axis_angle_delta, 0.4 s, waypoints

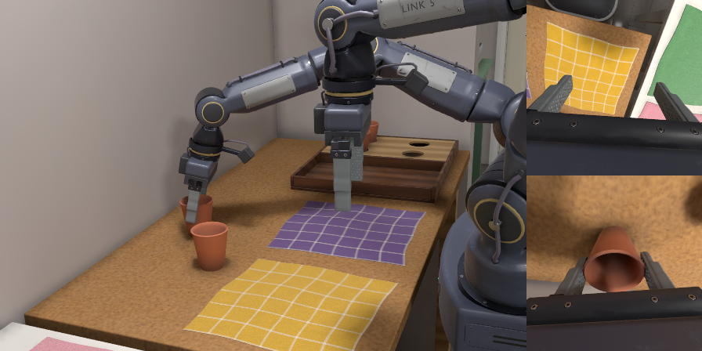R 689 -34 56, 22 6 -97, -26 97 -1, 69. L 280 256 245, 0 -1 -100, -12 99 -1, 110. Base. Camera 59 1080 550, 37 -87 -32, -93 -38 -5

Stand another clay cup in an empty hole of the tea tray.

right position: -0.6 -1.2 3.2; rotation: -0.06 0.09 -0.99 1.3; gripper: 5.7
left position: 0.0 0.0 0.0; rotation: 1.00 0.07 0.02 0.1
base: 0.0 0.0 0.0
